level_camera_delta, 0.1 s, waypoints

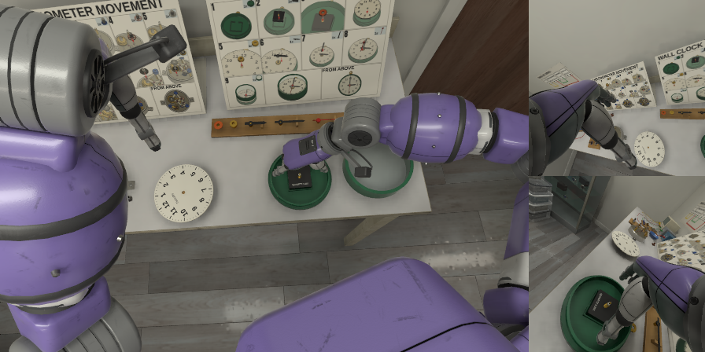R 28 712 254, -1 100 2, -100 -1 -7, 71, tips 15 -12 123, 15 105 124, 6 44 74, -10 40 66. L -195 339 213, 0 100 0, 56 0 -83, 96, tips 15 12 123, 21 -106 124, 4 -106 125, -13 -107 122. Base. Camera 777, -7 94 32, 100 8 0

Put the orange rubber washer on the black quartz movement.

R476481512499512499494t500505501i500494501m500500500r500500498 L500499500500500500500 B500500499
